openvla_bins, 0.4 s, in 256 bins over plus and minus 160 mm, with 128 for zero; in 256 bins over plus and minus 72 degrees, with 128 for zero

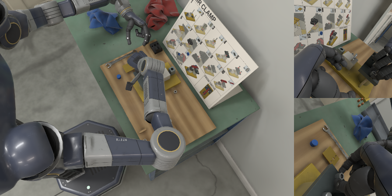R -34 -122 1051, 17 22 96, -68 -67 28, 3, tips 16 34 124, 16 61 126, 6 43 74, -10 40 65, -22 39 59. L -45 -251 1081, -7 99 10, -100 -7 5, 51, tips 15 -14 124, 23 -79 125, 7 -80 126, -10 -40 65, -21 -39 59. Base. Camera 1049, -2 -37 -93

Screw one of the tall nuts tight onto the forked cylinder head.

129 128 128 128 137 149 1 129 135 126 130 122 125 128 128 126 128 128 127 128 128 127 128 128 128 128 128 128 134 128 128 128 128 128 128 128 128 128 128 128 128 128 128 128 128 128 128
